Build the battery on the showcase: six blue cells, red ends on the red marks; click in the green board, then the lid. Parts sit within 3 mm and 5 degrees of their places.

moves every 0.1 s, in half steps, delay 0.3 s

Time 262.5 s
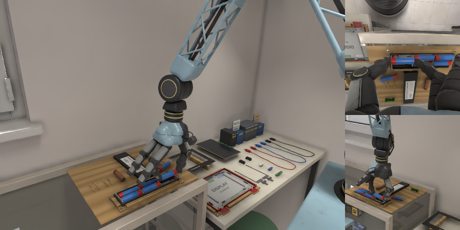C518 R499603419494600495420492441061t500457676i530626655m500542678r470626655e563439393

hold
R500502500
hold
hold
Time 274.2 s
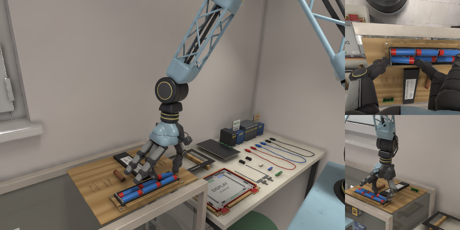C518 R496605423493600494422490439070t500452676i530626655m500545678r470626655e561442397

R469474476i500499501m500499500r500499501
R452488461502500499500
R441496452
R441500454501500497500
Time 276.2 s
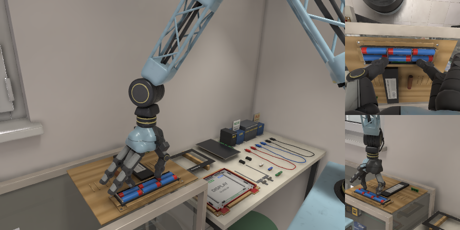C518 R480604411496600496421495439072t500451675i530625657m500547678r470625657e550443390

R495486543t500504500i500498502m500494499r500498502
R490496568500500500500t500501500i500499500m500499500r500499500
R484500592t500502500m500497500
R483500616502500499500t500506499i500498502m500492499r500498502
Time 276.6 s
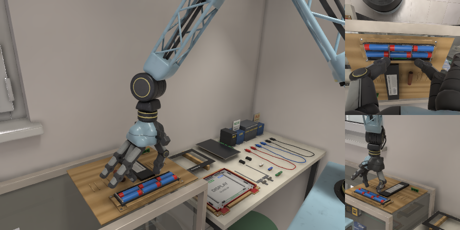C518 R480600415494600495421493439062t500456676i530625657m500541678r470625657e553442392

R480500630t500501500i500503497m500499500r500503497
R481500638501500497500i500505496m500502500r500505496
R482502640i500505496r500505496
R481502632504500499500
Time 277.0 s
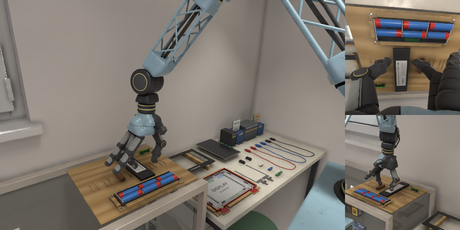C518 R477600438495600496422493438053t500460675i530620661m500536677r470620661e552449402

R483502616
R486502591
R490506568
R493514542
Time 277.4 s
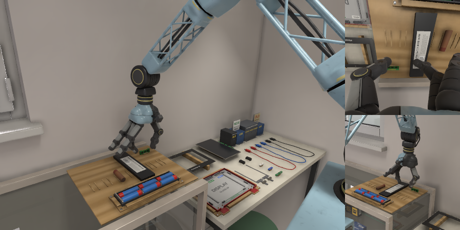C518 R473600465497600496422495438057t500459676i530623658m500539678r470623658e550459415

R497518520502502499500
R498518507
R499512503
hold
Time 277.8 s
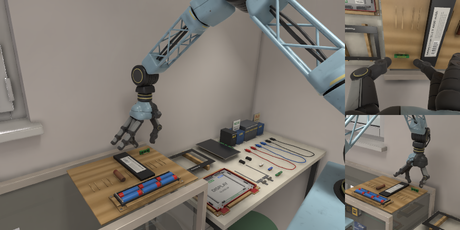C518 R472603475497600496421495439058t500458676i530623658m500539678r470623658e548465421

hold
hold
R501502497
R503506497
R503510497
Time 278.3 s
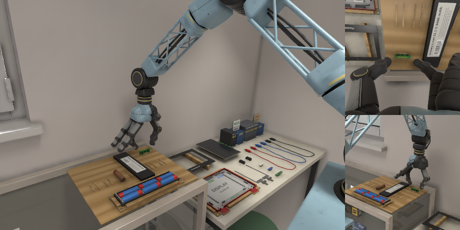C518 R472604476497600497421496439058t500458676i530623658m500539678r470623658e548466421

R501512497
R499512498
R500512500500498500500
R500512500
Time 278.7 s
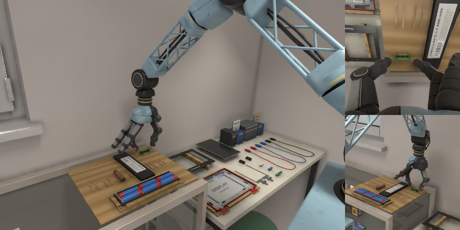C518 R472606475497600497421496439058t500458676i530623658m500539678r470623658e548466421

R500512500
R500510500
hold
hold
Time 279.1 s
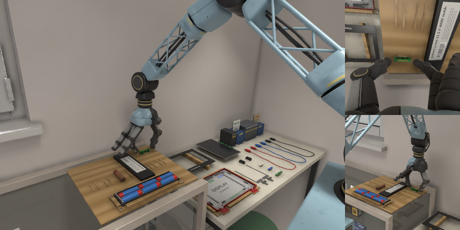C518 R472608475497600497422496438058t500458676i530623658m500539678r470623658e547468422

hold
Rt500503500m500497501
hold
R500500500m500497501
Rm500496500
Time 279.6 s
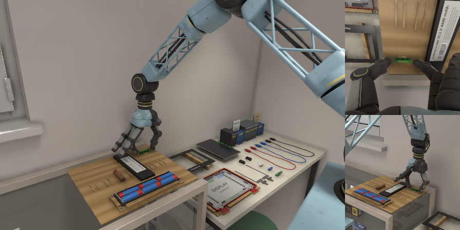C518 R472609475497600497421496438057t500459676i530623658m500539678r470623658e547468422

Rm500496500
Rm500495500
Rm500495500
Rm500495500
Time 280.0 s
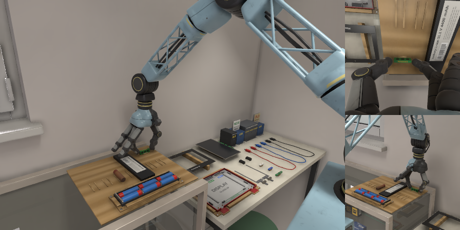C518 R472609475497600497421496438050t500461676i530623658m500535679r470623658e547468422

Rm500495500
Rm500495499
Rm500494499
Rt500501500m500494498
R500498500t500502500m500494498
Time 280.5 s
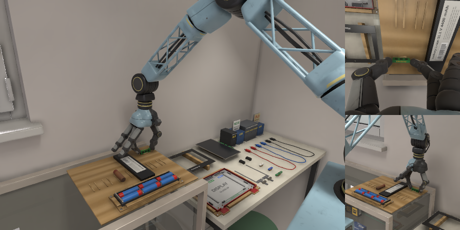C518 R472609475497600497421496438045t500461676i530623658m500529679r470623658e547468422

R500490500t500503500m500494498
R500480500t500505500
R502466493
R502458484
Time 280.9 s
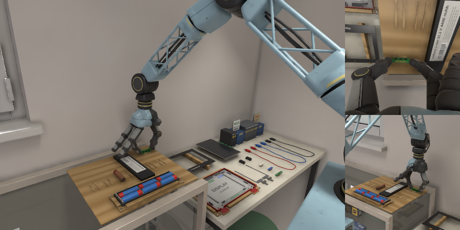C518 R472609475497600497421496438044t500460676i530623658m500527678r470623658e547468422

R506460461
R508470437
R512486405
R514494383e501450437
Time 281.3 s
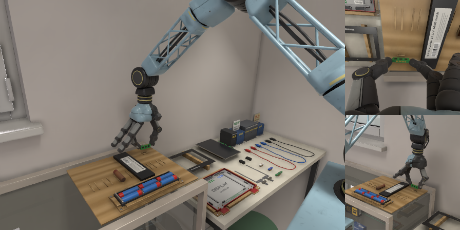C518 R473601471497600497421496438044t500461677i530623658m500528678r470623658e549462418

R516498365
R516498359
R517500362
R518500375
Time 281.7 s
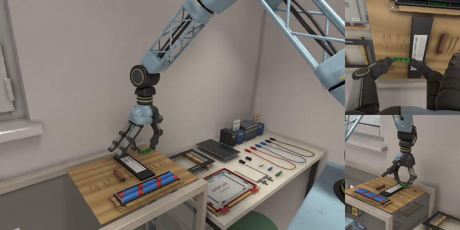C518 R475599449497600497421496438044t500461677i530623658m500528678r470623658e550452406

R513502396497498499500
R509502419
R506508450
R503512475
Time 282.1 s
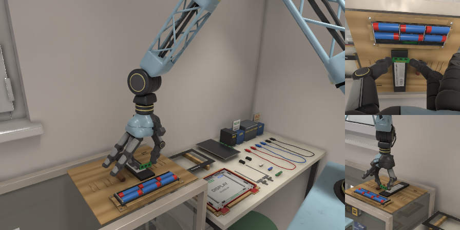C518 R478599425497600498422496438044t500461677i530623658m500528678r470623658e551445395

R501512491
R501510497
hold
hold
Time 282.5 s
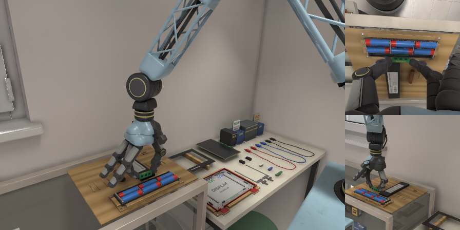C518 R478601415497600497422496438044t500461677i530623658m500528678r470623658e550443391

hold
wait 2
R497500499503500497500
R497502499505500492500
R497506497508500488500
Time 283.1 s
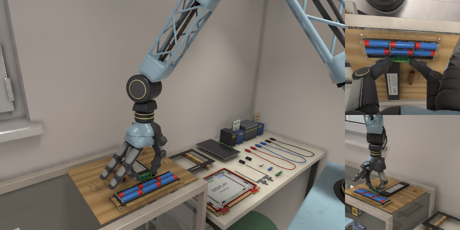C518 R479602415497600497422495438044t500461677i530623658m500528678r470623658e550444391

R495510498508500488500
R497512499507502491500
R499514498
R502510499501500497500
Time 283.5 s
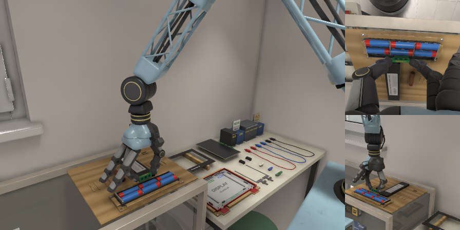C518 R478603415504600501422504438044t500461677i530623658m500528678r470623658e545445388

R502506499
hold
R500502500
hold
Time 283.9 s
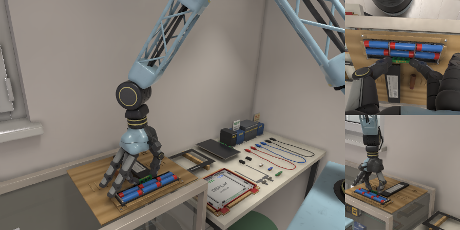C518 R478605415507600502422507438044t500461677i530623658m500528678r470623658e542446387

hold
hold
R497500499t500500499i500501499m500498500r500501499
R495500498t500501500i500501500m500499500r500501500
R495500498t500499500m500501500
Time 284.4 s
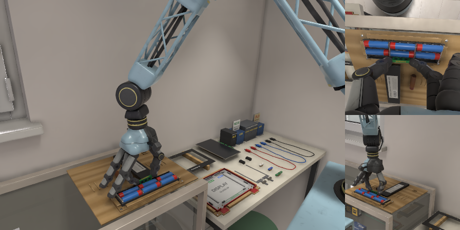C518 R478605415507600502422507438044t500461677i530623658m500528678r470623658e542446387

hold
Rt500499500i500501499m500501500r500501499
Rt500498500m500501500
R500496500t500495500m500505500
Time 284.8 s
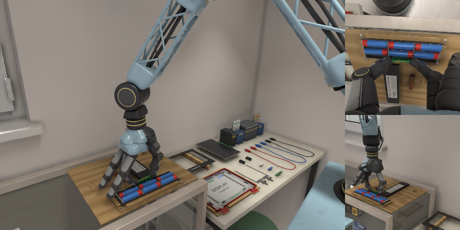C518 R477605415507600502422507438047t500459676i530623659m500529678r470623659e541447387

R500494500t500494500i500502498m500511500r500502498
Rt500496500
Rt500499500i500503497r500503497
Rt500501500i500504496r500504496
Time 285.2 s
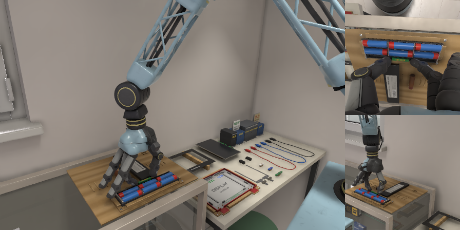C518 R477605415507600502422507438055t500456676i530621660m500534678r470621660e541446387

Rt500502500
Ri500505496r500505496
Ri500503497r500503497
Ri500503497r500503497
R500496500
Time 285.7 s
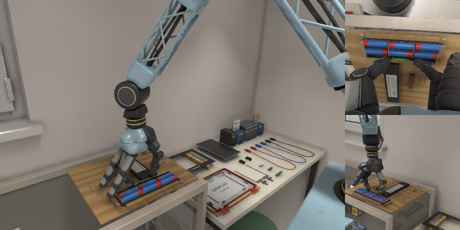C518 R477605415507600502422507438062t500455677i530622660m500541678r470622660e542446387

R500492500
R497488497499500503500
R493486492497500503500
R483488483495500508500
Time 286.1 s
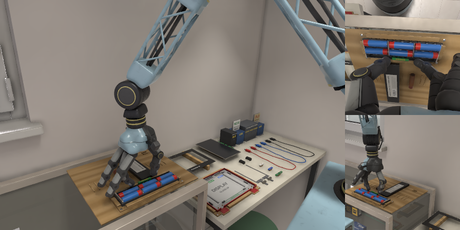C518 R477604415507600502422507438061t500456677i530625657m500541678r470625657e542446387

R472492472492500514500
R469498471491500514500
R473502476491502514500
R483508485
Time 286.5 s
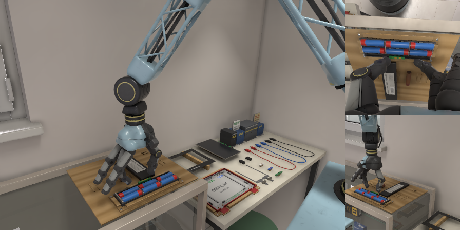C518 R474602411501600499422500438061t500456677i530625657m500541678r470625657e544445387

R495512493497500503500
R499514496
R500516500
R500518500t500501500
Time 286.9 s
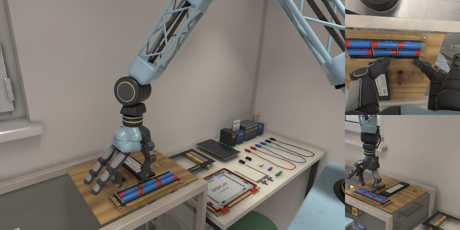C518 R470603408495600495422493438061t500456677i530625657m500541678r470625657e545446390

R500518500t500501500
hold
hold
R497510499497500503500
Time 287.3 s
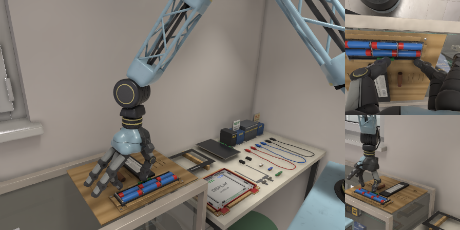C518 R470604408496600496421494438060t500457676i530625657m500541678r470625657e543446389

R497504499498500501500
R497494499501500497500
R499484498503500497500
R500478500505500496500
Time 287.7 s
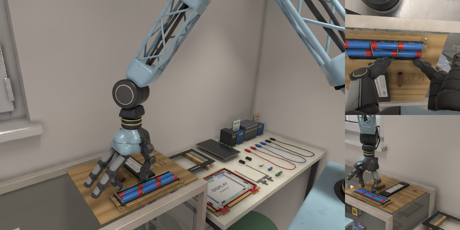C518 R470604408497600497421496438061t500457676i530625657m500541678r470625657e543446388

R500482500503500497500
R500492500
hold
hold
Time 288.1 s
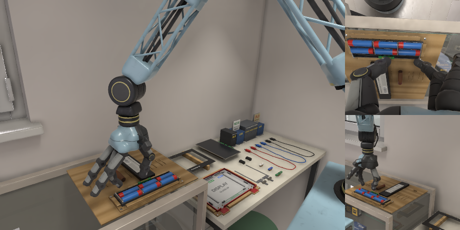C518 R470601408499600500421499438060t500457676i530625657m500541678r470625657e543445386

hold
Rt500499500
Rt500492502i500495504m500507501r500495504
Rt500476505i500485512m500522504r500485512
Rt500461503i500474518m500539502r500474518
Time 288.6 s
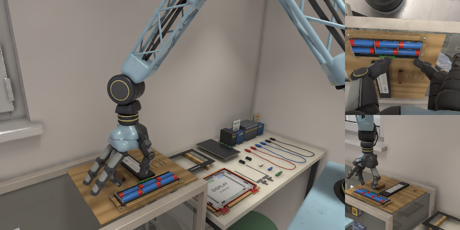C518 R469600408500600500421500438060t500457676i530625657m500541678r470625657e543445385

Rt500459498i500472516m500539498r500472516
Rt500474496i500480510m500523496r500480510
Rt500486496m500513497
Rt500492497
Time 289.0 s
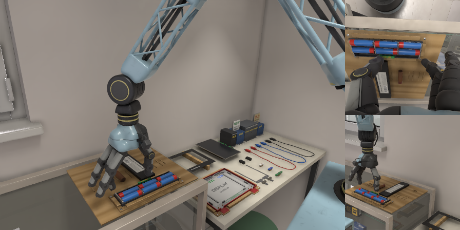C518 R469600408500600500421500438132t500422680i530601674m500577681r470601674e543445385

Rt500495498m500504499
R499498503t500499499i500497501m500498500r500497501
R497498514t500505500i500493501m500494500r500493501
R495498532t500508500i500491501m500492500r500491501
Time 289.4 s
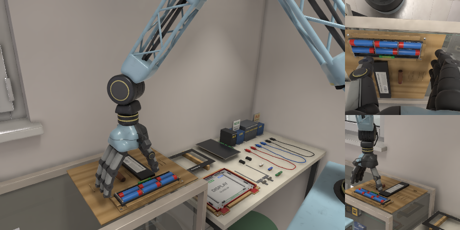C518 R470600408500600500421500438152t500408676i530591677m500590678r470591677e543445385

R492500563499498503500t500510500i500490500m500491500r500490500
R489498592t500510499i500490499m500490499r500490499
R486498617497498503500t500508499i500490499m500490499r500490499
R482500625497498503500t500507499i500490499m500490499r500490499
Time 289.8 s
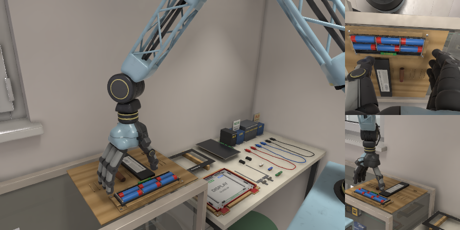C518 R468600414499600499422499438142t500416677i530581679m500581679r470581679e543446389

R484504618497498503500t500506500i500490500m500490500r500490500
R487506599497498503500t500507500i500490500m500489500r500490500
R491512566t500508500i500489500m500489500r500489500
R496518534t500509500i500489500m500489500r500489500
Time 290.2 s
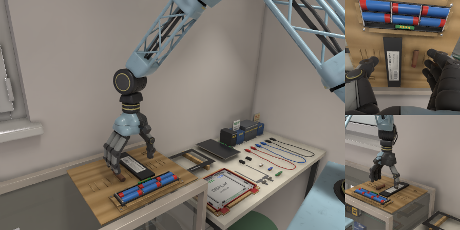C518 R466600438498600497423496437119t500425676i530568678m500568678r470568678e544453402

R498518511t500509499i500489500m500489500r500489500
R499512503t500509499i500489500m500489500r500489500
R500506500t500510500i500495500m500495500r500495500
R501502497501500502500t500510500i500495500m500495500r500495500
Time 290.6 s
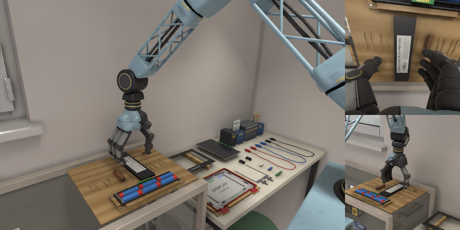C518 R464603448497600496423495436096t500434676i530555678m500554678r470555678e543458409

R501500497t500510500i500496500r500496500
Rt500504500i500499500m500500501r500499500
Rt500502500i500497500m500497500r500497500
Rt500501500i500499500m500499500r500499500
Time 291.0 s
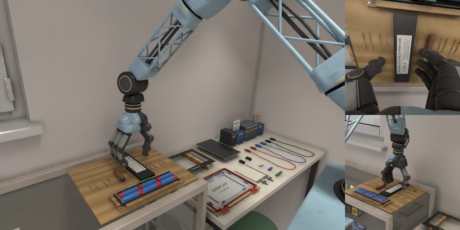C518 R465604448496600496423495436078t500445676i530547678m500547678r470547678e543458409

Rt500505500
R500500500t500501500m500499500
R499504498t500505500i500497500m500497500r500497500
R498506494t500501500i500499500m500499500r500499500
R498510494t500502500
R499510498t500502500i500501500m500501500r500501500
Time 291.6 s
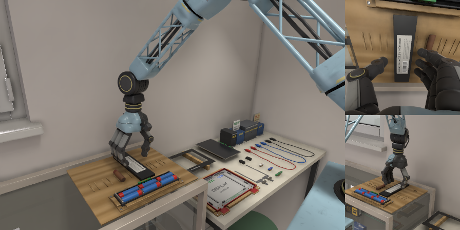C518 R464604448496600496423495436073t500449676i530546678m500545678r470546678e543458409

R500512500
R501512502m500501500
R500512500
R500512500
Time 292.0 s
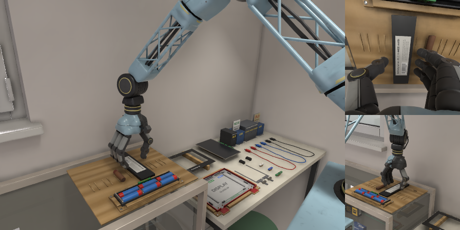C518 R464606447496600496423495436070t500451676i530545678m500545678r470545678e542459409

R500512500
R502512499
R500510500
R500506500
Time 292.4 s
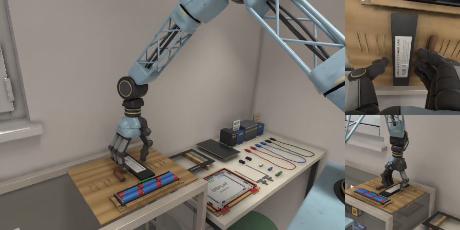C518 R464608447496600496423495436070t500452676i530545678m500545678r470545678e542460410

hold
hold
Rt500502500i500498500m500498500r500498500
R500502500t500506500i500494500m500494500r500494500
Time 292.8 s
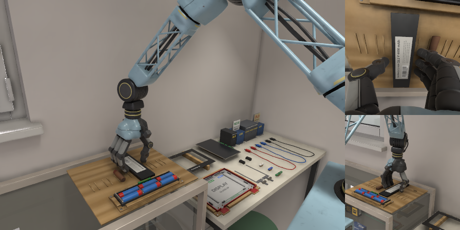C518 R464610447496600497423495436069t500452676i530545678m500545678r470545678e541461410

Rt500509500i500491500m500491500r500491500
R499504498t500512500i500489500m500489500r500489500
Rt500512500i500495500m500495500r500495500
Rt500505500i500501500m500495500r500495500
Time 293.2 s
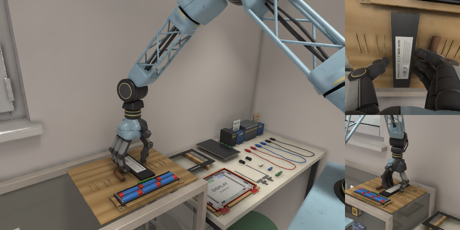C518 R464610447497600497423495436061t500456676i530540678m500540678r470540678e541461410

Rt500501500i500499500m500499500r500499500
Rt500504499i500496499m500497499r500497499
Rt500508498i500494499m500495499r500496499
Rt500509498
Rt500510498m500495499r500496499
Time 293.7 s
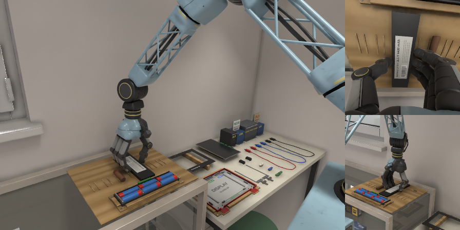C518 R464610447497600497423495436052t500460676i530536678m500535678r470535678e541461410

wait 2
R499496498
R499486498
R500468500
R502456499500496500500t500504500m500497500r500498500
R502456495500486500500t500503500i500497500m500496500r500497500
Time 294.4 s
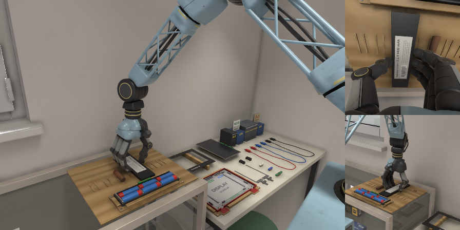C518 R464609447496600497423495436050t500461675i530535678m500535678r470534678e541460410

R504466488500474500500t500504500i500496500r500496500
R508482477500456500500t500506499i500496500m500496499r500496500
R512494470500438500500t500507498i500495499m500495499r500495499
R515500462500422500500t500508498
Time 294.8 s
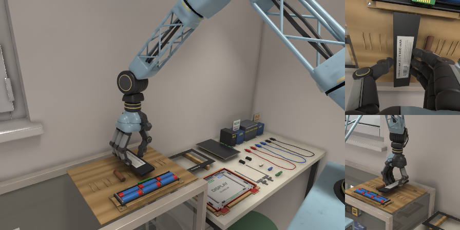C518 R464601446496600496428495431044t500465675i530533678m500532678r470532678e545456408

R515500456500410500500
R518498452500404500500m500495499r500495499e521496511
R520498452499404498500e519496510
R519500454499410498500e518498512
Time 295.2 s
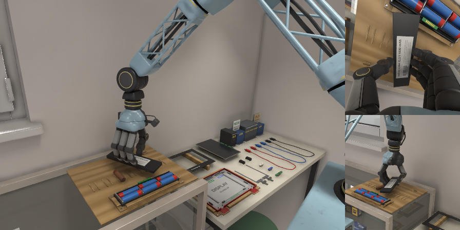C518 R467600439498600496467495406043t500465675i530532678m500532678r470532678e550455410

R514500460498418501500e518500512
R511500468498434501500e514502509
R509500475500450500500
R506504483500470500500
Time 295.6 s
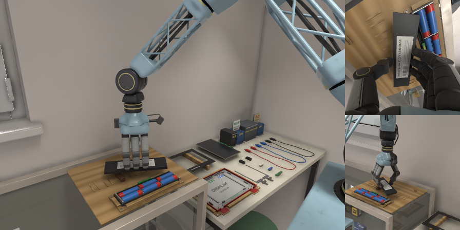C518 R471600430502600496533495406043t500465675i530532678m500532678r470532678e554454412

R503504492500486500500
R501504497
R500504500
R500502500497500499500
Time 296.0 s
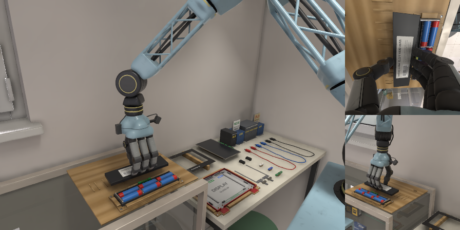C518 R472600425503600497561495421043t500465675i530532678m500532678r470532678e555454413

hold
R500500500500500500500
hold
hold
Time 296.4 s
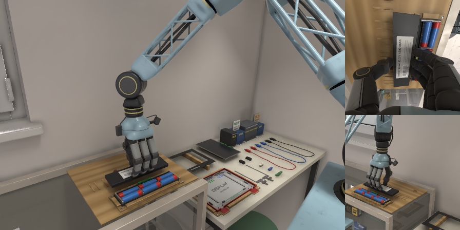C518 R472601425503600496561495421043t500465675i530532678m500532678r470532678e555455413

hold
R505498496497500499500
R510498487497500497500
R517500478492498497500
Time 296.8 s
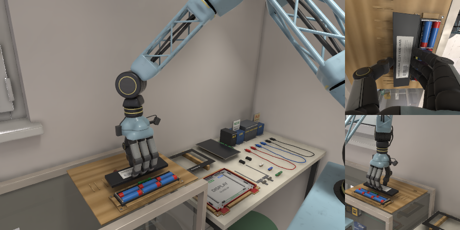C518 R472601425503600496562495421043t500465675i530532678m500532678r470532678e555455413

R524500469489498494500
R531500464486498492500
R530498460486498492500
R527500466488500492500
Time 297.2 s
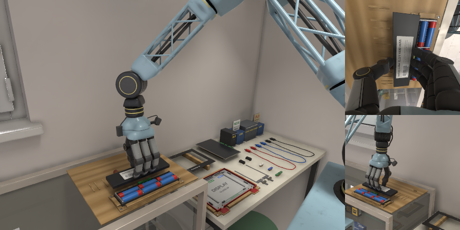C518 R475601422505600492562491422043t500465675i530532678m500532678r470532678e557455415

R520502475491500493500
R511508485
R504510494
R502512499498500501500
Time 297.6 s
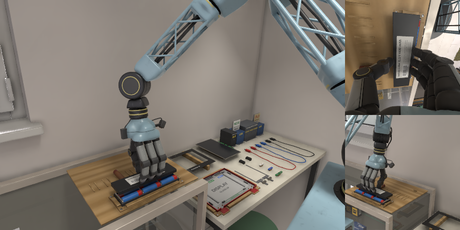C518 R481601414511598484562481424043t500465675i530532678m500532678r470532678e558455416

R500512500
R499508498
R499504496
R500502494
